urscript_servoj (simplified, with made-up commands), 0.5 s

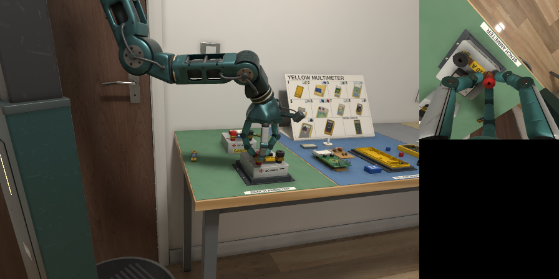R joints 62 12 82 26 -63 137, 317 -358 85, -1 -1 -100, -91 41 0, 25, tips 0 -22 152, 18 10 153, -18 10 153. Torso joints 826. Base. Camera -276 -637 352, 74 58 -34, 62 -78 3
servoj([1.0806, 0.2165, 1.4236, 0.4463, -1.0953, 2.3882])
rq_move(211)
set_thumb([0.000, -0.022, 0.152])
set_index([0.018, 0.010, 0.153])
set_middle([-0.018, 0.010, 0.153])
set_torso([0.826])
set_base([0.000, 0.000, 0.0000])

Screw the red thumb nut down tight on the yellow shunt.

servoj([1.1448, 0.4606, 1.0394, 0.6743, -1.6757, 1.3272])
rq_move(203)
set_thumb([0.000, -0.023, 0.152])
set_index([0.020, 0.011, 0.153])
set_middle([-0.020, 0.011, 0.153])
set_base([0.000, 0.000, 0.0004])
